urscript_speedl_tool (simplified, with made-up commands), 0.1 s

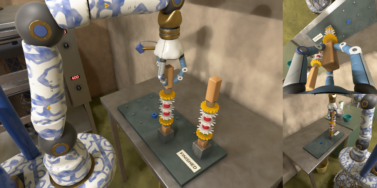R 73 339 550, 0 100 0, 54 0 84, 27, tips 0 -22 145, 18 10 145, -20 11 145. Base. Camera 661, -3 58 81, 100 5 0

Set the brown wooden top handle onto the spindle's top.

speedl(in_tool([0.004, 0.001, 0.000, 0.00, -0.02, 1.97]), a=5)
rq_move(233)
set_thumb([0.000, 0.000, 0.000])
set_index([0.000, 0.000, 0.000])
set_middle([0.000, 0.000, 0.000])
set_base([0.000, 0.000, 0.00])
